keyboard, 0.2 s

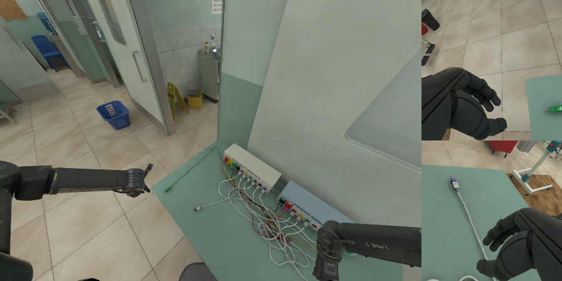R 420 726 21, 16 98 8, -21 11 -97, 19, tips 12 23 104, 20 56 106, 6 55 105, -8 34 55, -18 33 50. L -309 641 300, 29 95 8, 93 -26 -25, 17, tips 13 -24 105, 20 -54 105, 5 -54 105, -8 -33 56, -18 -33 50. Base. Camera 813, 0 71 70, 100 0 0

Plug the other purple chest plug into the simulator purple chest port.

R> d25 f1 s42 k2 e7 j1 x1 L> x1
